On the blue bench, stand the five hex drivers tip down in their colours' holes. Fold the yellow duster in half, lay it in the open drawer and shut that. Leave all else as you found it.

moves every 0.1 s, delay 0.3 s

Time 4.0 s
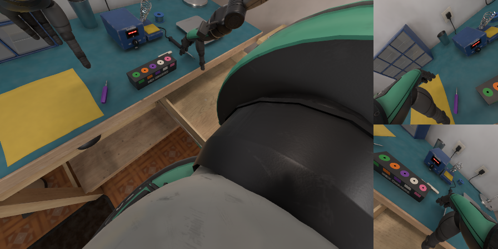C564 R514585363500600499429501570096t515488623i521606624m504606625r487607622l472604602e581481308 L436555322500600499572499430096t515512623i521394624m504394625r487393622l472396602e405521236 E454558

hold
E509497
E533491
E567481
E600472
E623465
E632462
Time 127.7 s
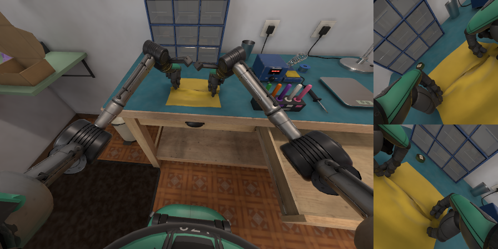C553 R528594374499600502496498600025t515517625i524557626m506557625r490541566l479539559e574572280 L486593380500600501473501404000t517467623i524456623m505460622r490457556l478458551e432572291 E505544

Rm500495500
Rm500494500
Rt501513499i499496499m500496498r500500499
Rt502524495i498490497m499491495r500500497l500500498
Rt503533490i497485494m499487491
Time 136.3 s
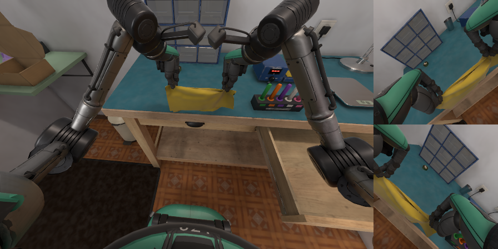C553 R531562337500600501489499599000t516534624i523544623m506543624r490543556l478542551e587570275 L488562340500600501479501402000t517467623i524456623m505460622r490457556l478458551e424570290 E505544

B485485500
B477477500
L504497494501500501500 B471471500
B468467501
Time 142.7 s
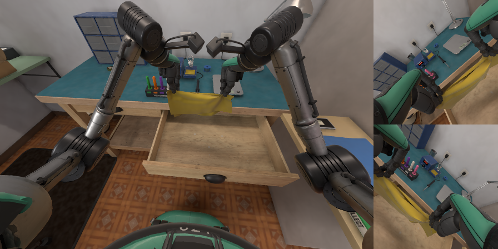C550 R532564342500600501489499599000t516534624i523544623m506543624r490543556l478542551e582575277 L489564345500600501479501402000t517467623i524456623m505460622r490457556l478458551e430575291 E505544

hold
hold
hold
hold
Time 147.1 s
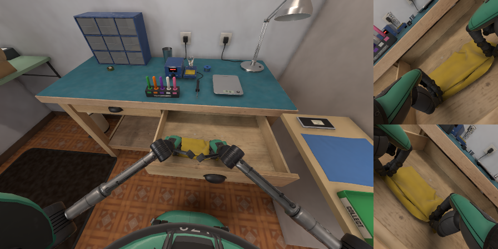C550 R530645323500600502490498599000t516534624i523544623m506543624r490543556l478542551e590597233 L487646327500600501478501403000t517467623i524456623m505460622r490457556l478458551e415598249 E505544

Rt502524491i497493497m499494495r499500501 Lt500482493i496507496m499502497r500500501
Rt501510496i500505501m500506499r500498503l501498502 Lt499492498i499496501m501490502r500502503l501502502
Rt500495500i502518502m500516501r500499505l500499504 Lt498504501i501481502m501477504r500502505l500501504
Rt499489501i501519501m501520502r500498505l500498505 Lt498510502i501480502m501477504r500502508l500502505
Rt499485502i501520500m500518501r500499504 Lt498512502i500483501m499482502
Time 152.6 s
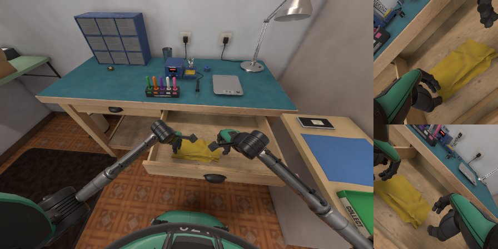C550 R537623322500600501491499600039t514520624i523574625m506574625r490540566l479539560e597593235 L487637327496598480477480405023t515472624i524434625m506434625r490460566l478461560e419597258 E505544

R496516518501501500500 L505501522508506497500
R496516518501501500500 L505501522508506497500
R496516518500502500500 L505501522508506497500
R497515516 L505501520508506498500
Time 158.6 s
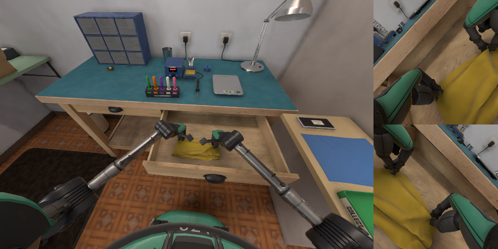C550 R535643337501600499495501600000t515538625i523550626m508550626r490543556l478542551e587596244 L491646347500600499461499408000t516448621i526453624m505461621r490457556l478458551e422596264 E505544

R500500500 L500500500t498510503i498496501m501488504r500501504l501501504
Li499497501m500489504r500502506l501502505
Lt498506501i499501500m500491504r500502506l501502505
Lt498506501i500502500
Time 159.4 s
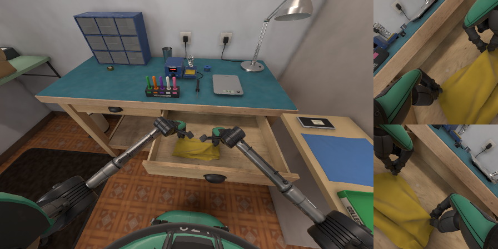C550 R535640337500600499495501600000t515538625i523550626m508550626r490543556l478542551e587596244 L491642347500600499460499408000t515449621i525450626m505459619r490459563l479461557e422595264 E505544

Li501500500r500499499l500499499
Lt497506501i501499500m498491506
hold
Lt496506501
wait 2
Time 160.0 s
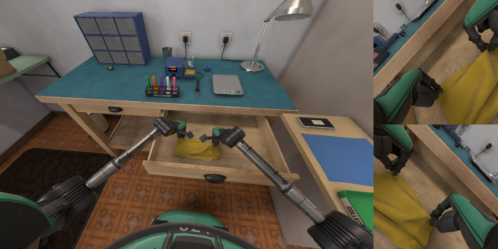C550 R535640337500600499495501600000t515537625i522550626m508550626r490543556l478542551e587596244 L491642347500600499460499408000t516449619i526450625m505460619r490459561l478460555e422595264 E505544

hold
hold
Rt504533485
hold
Li501499501
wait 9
Li499500500
Lm498491506
hold
Lt496506501i500501500
Lt496506501
hold
hold
Lm499497501
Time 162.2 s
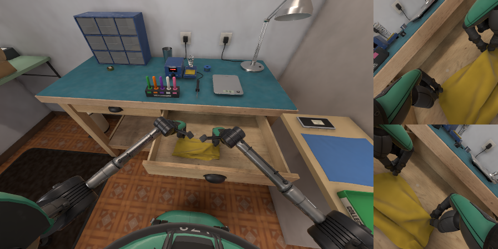C550 R535640337500600499495501600000t515537625i522550626m508550626r490543556l478542551e587596244 L491642347500600499460499408000t515450619i527449626m504455624r490459561l478460555e422595264 E505544

hold
hold
Li499500500
hold
hold
Lt497503502m500499500
hold
Li500501500
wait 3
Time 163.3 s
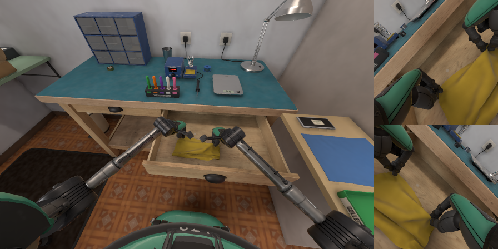C550 R535640337500600499495501600000t515537625i522550626m508550626r490543556l478542551e587596244 L491642347500600499460499408000t514451620i526450626m503451625r490459561l478460555e422595264 E505544

Li499501500m501500500
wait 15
L501499500499498501500t496505501i500499500m499499500l501500500
L502498499497496501500t496514502i501491502m499491501r500501501l501500501
L503498499498497501500t496526503i502482503m500479502r500502503l500500502
Lt497529502i503477502m500476501r500502504
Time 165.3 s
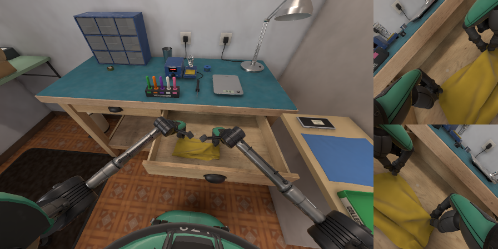C550 R535640337500600499495501600000t515537625i522550626m508550626r490543556l478542551e587596244 L491642347499600498462498408000t514452620i526450626m503451625r490459561l478460555e423595264 E505544

Lt500519501i501481501m501484500l500500502
Lt501509500i499488498m501492499r500500502
Lt502502501i498492499m502497500r500499501
Lt502500501i498498498m502499500l500501501
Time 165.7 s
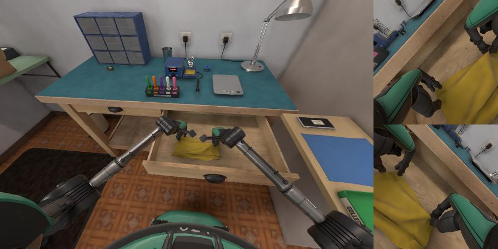C550 R535640337500600499495501600000t515537625i522550626m508550626r490543556l478542551e587596244 L492642346498600496464496407035t511480622i527430628m503428626r490461565l478460557e424595265 E505544

Lt502499501
hold
Ll501500501
Lt501499501i499500500
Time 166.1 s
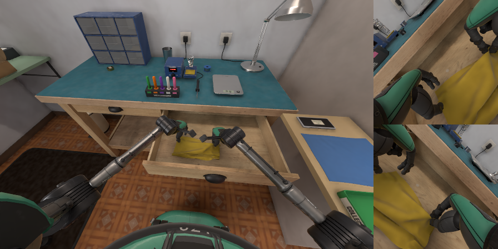C550 R535640337500600499495501600000t515537625i522550626m508550626r490543556l478542551e587596244 L492642346498600496464496407041t513482623i525425626m505425626r490460566l478461559e424595265 E505544

Lm501500500
hold
Lt501500500
Lt501500500
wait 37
L501508501501502499500t500497500i500504500m500504500
L502515501502504499500t500495500i500506500m500505500
L501515500502504499500t500499500i500502500m500501500
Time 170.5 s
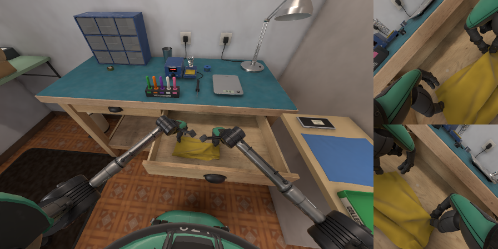C550 R535640337500600499495501600000t515537625i522550626m508550626r490543556l478542551e587596244 L492642347498600497464496407040t515481624i524425626m506425626r490460566l479461560e424596265 E505544

L501511500t501493499i500504499m500504499r500500499l500500499
L500509500t500499500i500501500m500501500r499500500l500501500
L500507500t500497499i500503499m500503499
L500504500t500501500i500499500m500499500r500500501l500500501
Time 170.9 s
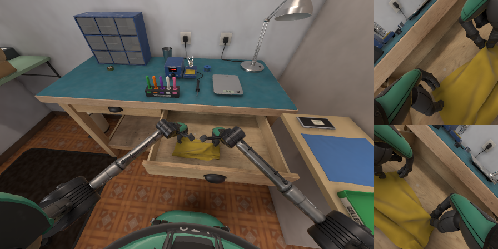C550 R535640337500600499495501600000t515537625i522550626m508550626r490543556l478542551e587596244 L493648347499600499460499409030t515476624i524431625m506430625r490460565l479461559e424596264 E505544

Li500499500m500499500
Lt500501501m500499501
Lt500499500i500501500m500501500r500500499l500500499
Lt500495499i500503499m500504499r500500497l500500497
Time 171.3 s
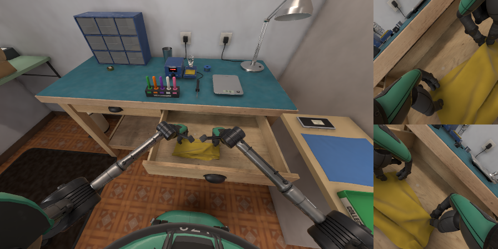C550 R535640337500600499495501600000t515537625i522550626m508550626r490543556l478542551e587596244 L493649347499600499460499408030t515475624i524431625m506430625r490460566l479461560e424596264 E505544

hold
Lt500499500i500501500m500501500r500500497l501500497
L500501500r500499498l501499498
Lt500498500i500502500m500501500
Lt501488497i499507499m500506498r500499499
Lt502478493i498511497m500511496r500499498l500500498
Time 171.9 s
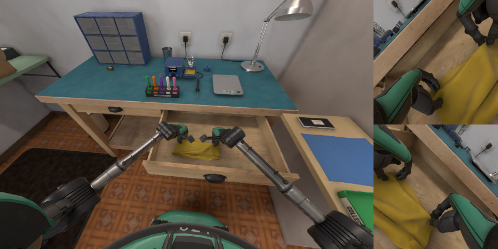C550 R535640337500600499495501600000t515537625i522550626m508550626r490543556l478542551e587596244 L493650347500600499460499408024t515472623i524433625m506433625r490460562l479460556e424596264 E505544

L500501500t503477492i498512497m499512496r500500497
Lt502484494i499509497m499509497r500500497l500500498
Lt501489496i499508498m500506499r500499497l500499498
Lt501488495i499509497m500506498l500499498
Lt501488495i499510497m500507498r499499498
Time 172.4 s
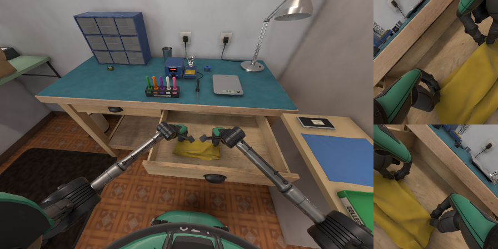C550 R535640337500600499495501600000t515537625i522550626m508550626r490543556l478542551e587596244 L493650347499600499460499408000t516455619i522442623m506444621r490459560l479460554e424596264 E505544

Lt501486494i499511496m500508497r499499498l500499499
Ll500499499
Lt501485494i498512497m499508497
Li498512496m499509496
Lt501484493
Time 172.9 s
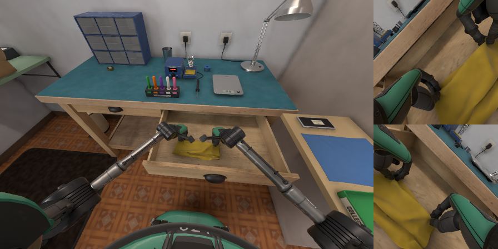C550 R535640337500600499495501600000t515537625i522550626m508550626r490543556l478542551e587596244 L493650347500600499460499408000t517455620i523442624m507445623r490457556l478458551e424596264 E505544

Lt501483492i498513495m500510495
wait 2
L500499499
L500496499t501482492
L500492500
L500489500
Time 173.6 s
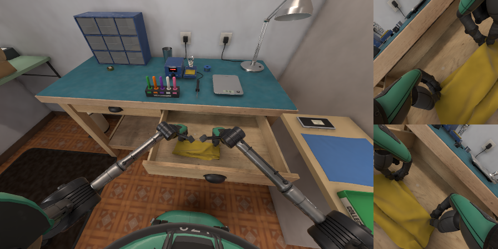C550 R535640337500600499495501600000t515537625i522550626m508550626r490543556l478542551e587596244 L493650347500600499460499408000t517456621i524444625m507445623r490457556l478458551e424596264 E505544

L500485500i497513495m498511495e495496504
L500483500
L500488500
Lt502482491m500511495
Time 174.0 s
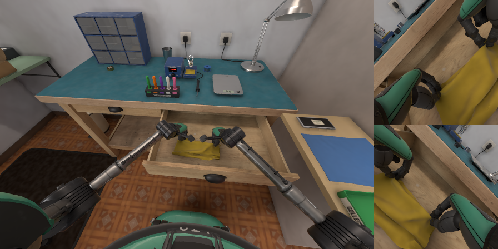C550 R535640337500600499495501600000t515537625i522550626m508550626r490543556l478542551e587596244 L492645347499600499460499408000t517455621i524444625m506445624r490457556l478458551e423596264 E505544

Li497512495
hold
Lt502481491
Li496512495
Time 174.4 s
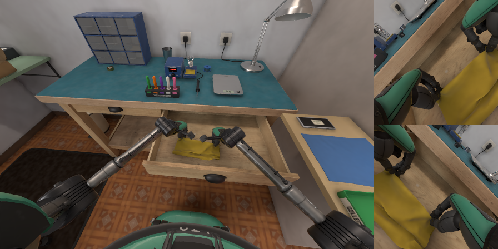C550 R535640337500600499495501600000t515537625i522550626m508550626r490543556l478542551e587596244 L492643347499600499460499408000t516455621i525446625m505447624r490457556l478458551e423595265 E505544

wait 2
Li497513495
hold
Lm501511494
Lt502481491
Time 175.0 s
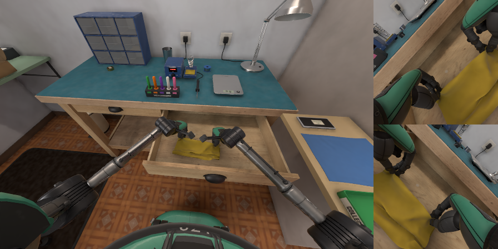C550 R535640337500600499495501600000t515537625i522550626m508550626r490543556l478542551e587596244 L492643347499600499460499408000t516455621i524446625m505447624r490457556l478458551e423595265 E505544

hold
Lt501480490i496513494
hold
hold
hold
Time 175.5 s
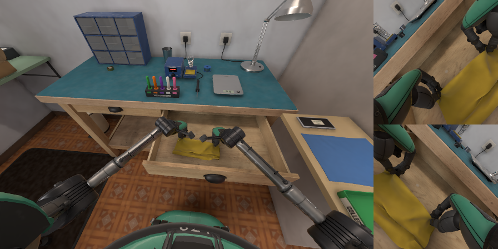C550 R535640337500600499495501600000t515537625i522550626m508550626r490543556l478542551e587596244 L492643347499600499460499408000t518455622i525445625m508447624r490457556l478458551e423595265 E505544

hold
hold
hold
Lm497512494
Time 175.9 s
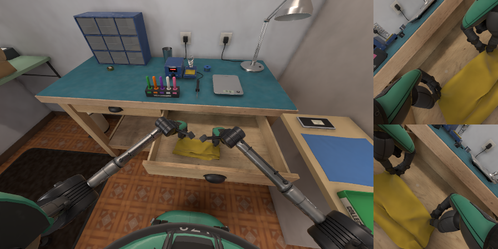C550 R535640337500600499495501600000t515537625i522550626m508550626r490543556l478542551e587596244 L492643347499600499460499408000t518455622i524444625m508446624r490457556l478458551e423595265 E505544

hold
hold
hold
hold
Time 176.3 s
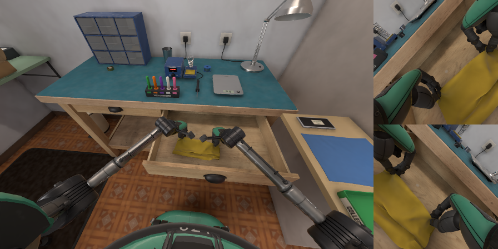C550 R535640337500600499495501600000t515537625i522550626m508550626r490543556l478542551e587596244 L492643347499600499460499408000t517455622i524445625m505447624r490457556l478458551e423595265 E505544

hold
hold
Lt502481491
hold
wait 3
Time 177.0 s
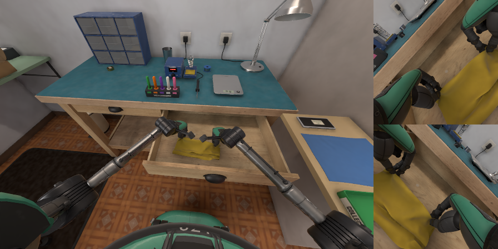C550 R535640337500600499495501600000t515537625i522550626m508550626r490543556l478542551e587596244 L493643347499600499460499408000t517454622i524445625m504448624r490457556l478458551e423595265 E505544

hold
hold
hold
hold
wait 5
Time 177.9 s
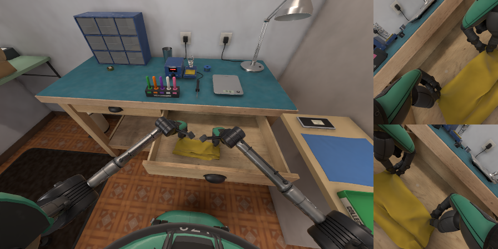C550 R535640337500600499495501600000t515537625i522550626m508550625r490543556l478542551e587596244 L492643347499600499460499408000t517453621i524444626m504448624r490457556l478458551e423595265 E505544

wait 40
R499491493 L498490494
R498481487 L496481489
R498477484 L495477486
R498478483499501500500 L496478485
R497479483498501500500 L495479485499501501500i496515494
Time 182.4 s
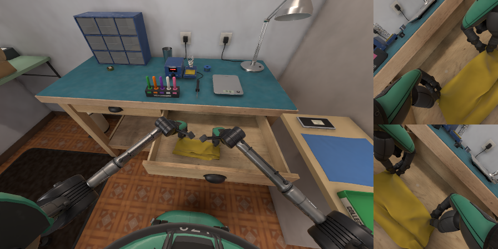C550 R534636334500600499495501600000t515537625i522550626m508550626r490543556l478542551e588596243 L492639344500600499460499408000t517453621i524444626m504449624r490457556l478458551e421595264 E505544

R497481483498500500500 L495480485498501501500
R496483481497500500500 L495482484497502502500
R496484479495500500500 L495484482496502503500
R496485479494501500500 L494485480495503503500
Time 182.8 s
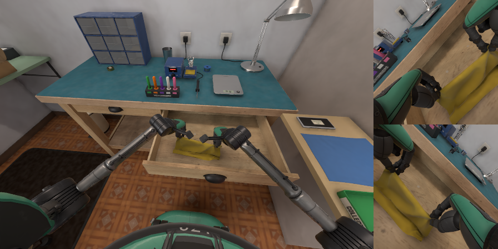C550 R533627327500600497496503600000t515537625i522550626m508550625r490543556l478542551e590595241 L490630338499600498459498409000t517453621i523444626m504449624r490457556l478458551e416594262 E505544

R496486479494501500500 L493486480494503503500
R495487478494501499500 L494486480494504503500t501481491
R495488479494501499500 L494487481494503503500
R497492487495500500500 L495492488496502502500i497516493
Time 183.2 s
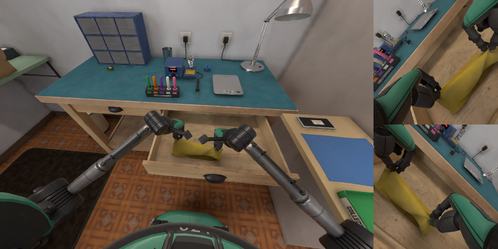C550 R532621318500600490497510599000t515537625i522550626m508550626r490543556l478542551e591595240 L488623330495600492456491411000t517453621i523444626m504449624r490457556l478458551e413592262 E505544

hold
R501499500 L499500500m501510494
hold
Lt501481490m500511494
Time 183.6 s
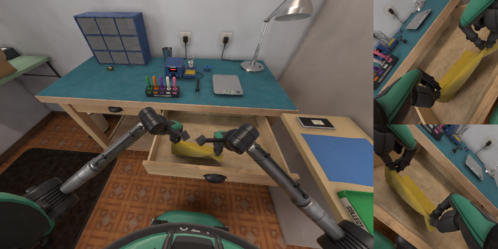C550 R530618312500599485497515599000t515537625i522550626m508550626r490543556l478542551e590596240 L486619324493599487453485413000t517453622i524444626m504449624r490457556l478458551e412592262 E505544

hold
hold
hold
hold
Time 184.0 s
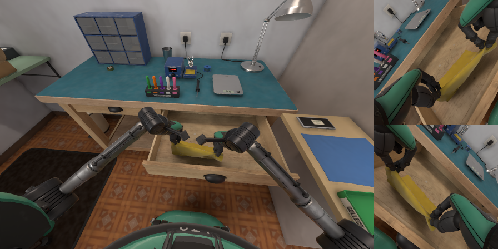C550 R530617312500599484497516599000t515537625i522550626m508550626r490543556l478542551e590596240 L486619324493599487453485413000t518453622i524444626m507448624r490457556l478458551e412592262 E505544

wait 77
R502507500499501499500 L498508497498499501500
R502513500497501499500 L497515494497499502500
R503516500496501500500 L497519493496499502500
R503516501496501500500 L497518495497499502500
R504517505500501500500 L499518503500498501500
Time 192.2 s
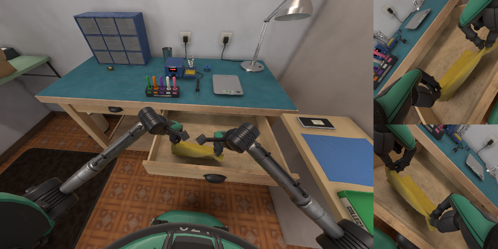C550 R530619312501599483498517598000t515537625i522550626m508550626r490543556l478542551e589596240 L486621323492599485454483413000t518453622i524444626m506448624r490457556l478458551e412592261 E505544

R505519509504501499500 L501519511503498499500
R507521511506502499500e506498493 L502519516505498498500i496517493
R507521511506502499500 L502519518506498497500
R506520512507502500500 L501519519507498497500
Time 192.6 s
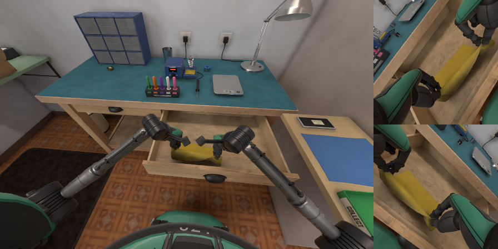C550 R531627313500598481499519598000t515537625i522550626m508550626r490543556l478542551e589597238 L486630323492598483456481412000t518453622i524444626m506448624r490457556l478458551e412593259 E505544

R506520513507501500500 L501518519507498497500
R507519514507501499500 L501517519506498498500
R508518514507502499500 L500516518506499498500
R506516511505501499500 L499515514505499498500
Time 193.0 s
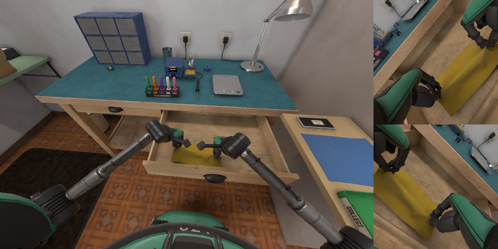C550 R533634318499599489502511599000t515537625i522550626m508550626r490543556l478542551e590597236 L487637329496599491457490410000t518453622i524444626m506448624r490457556l478458551e414595258 E505544

R505515507504501499500 L498515509504499499500
R504514503 L497514505
R504513500 L497513502
R503509499 L497508501
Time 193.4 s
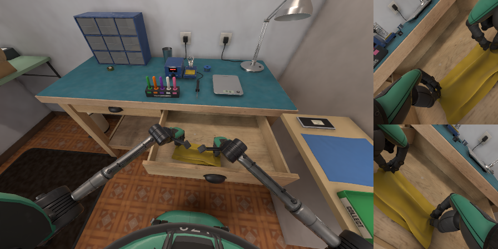C550 R534642324500600498504502600000t515537625i522550626m508550626r490543556l478542551e589597235 L489644336499600498458498409000t518453622i525444626m506448624r490457556l478458551e416596257 E505544

hold
hold
hold
R504501500
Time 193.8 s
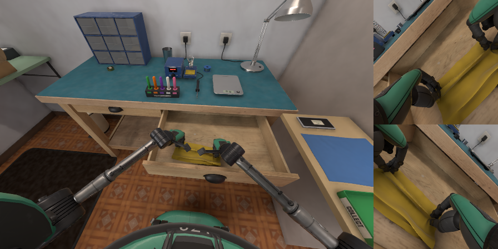C550 R534645324500600499504501600000t515537625i522550626m508550626r490543556l478542551e589598234 L489647336499600499458498409000t518453622i525444626m506448624r490457556l478458551e417596256 E505544

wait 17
R503501501t503530487i498486494m497488493 L497501502t500484492i496515494m499509495
R503500502t501513494i501500499m499501497r500500503l500500502 L497501503t498498498i498504497m500499498r500501504l500501501
R503500503t499491499i501517501m499516500r501497505l501497505 L498500504t497517502i499489500m500486501l501501504
R503501504t498481499i498522500m498521500r500498509l501497507 L499500504t497524503i500484500m501481501r500502508l501502505
R502501504t498477500i499519499m499519500 L500500503t496526503i499486499m500481502
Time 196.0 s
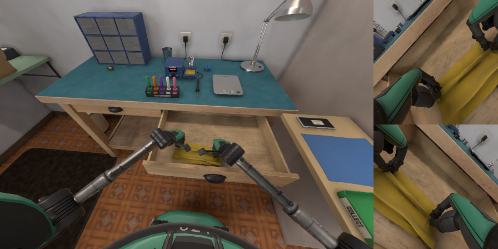C550 R534645324500600499504501600000t517539624i525552626m508553625r490543557l478542552e589598234 L489647336499600499458499409000t518453621i524442626m506447623r490458558l478458552e417596257 E505544

R500500504t500487500i499512499m499511500r500500504l500500504 L501500503t499513501i500493499m500491500r500501505
R500499504t500496500i500505499r500500502 L501500503t500504500i500499499m500498500l500500502
R500499503i500501500 L502500503i500501500
R500500503 L502500502l500500502
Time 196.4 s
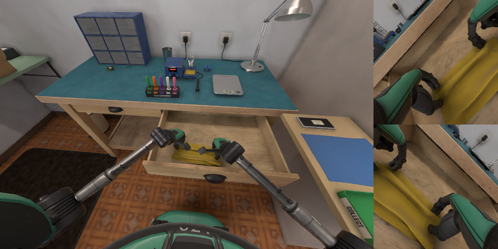C550 R535646326500600498504502600041t515519624i524574625m507574625r490541565l478539559e588598235 L489647338499600499459498409036t515479624i523428625m506428625r490460565l479460556e417596257 E505544

R500500504 L502500502
R500500504 L501500503
R500499504 L501500503l500501501
R500499503 L501499503
